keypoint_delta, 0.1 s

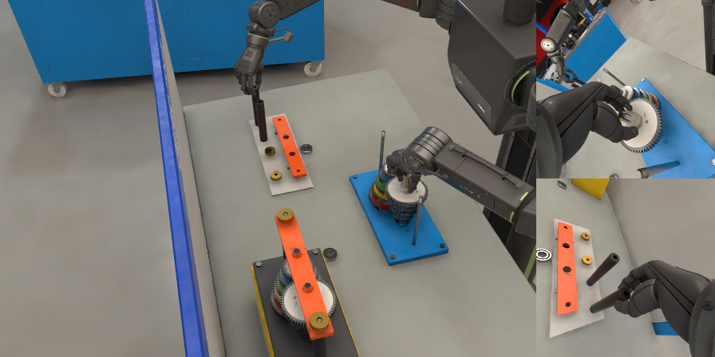R -110 916 1300, 0 100 0, -54 0 -84, 15, tips 12 26 104, 20 54 105, 5 53 105, -9 34 55, -18 33 50. L 234 898 890, 0 100 0, 22 0 -98, 27, tips 11 -19 104, 20 -58 105, 5 -58 105, -8 -36 47, -18 -35 43. Base. Camera 1047, -6 70 72, 100 8 0

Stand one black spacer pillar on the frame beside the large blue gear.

R500497500492500488508499513t502518494i499490497m499492497r500500497l500500498 L472496486505501487496501512t501507500i500492500m500492500r500501504l500501503
